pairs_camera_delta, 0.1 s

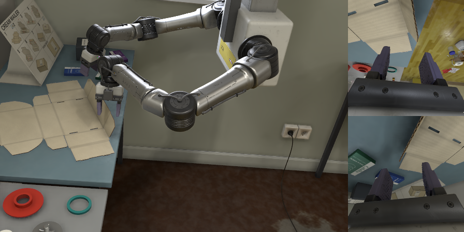R -362 -199 1731, -33 70 63, -51 42 -75, 56. L -240 -17 1487, -9 94 34, 100 9 4, 56. Base. Camera 965, 10 -82 -57

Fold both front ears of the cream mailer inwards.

R: position x=-5 y=-2 z=+8 rotation rx=-0.2 ry=+7.9 rz=+4.5 | L: position x=+9 y=+8 z=+2 rotation rx=+0.0 ry=-2.7 rz=-1.4 | base forward=+0 left=+0 turn_left=+0.0
